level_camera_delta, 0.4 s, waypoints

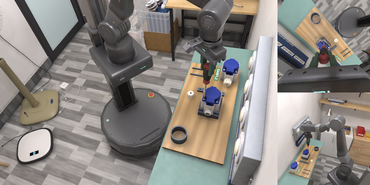R 159 658 622, 0 100 0, -50 0 87, 31. Base. Camera 1750, -11 77 63, 99 15 0

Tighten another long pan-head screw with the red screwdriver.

R500497500500565500469 B500500500
